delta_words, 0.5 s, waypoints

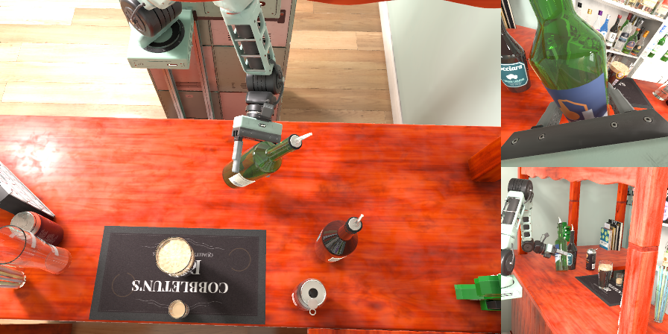R 4 866 337, -14 32 -94, -90 -44 -1, 71. Camera 1038, 0 93 37, 100 0 0

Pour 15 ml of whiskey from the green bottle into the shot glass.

R left 130 up 11 near 42 tipaway 3 cw 10 tipleft 10 close 10
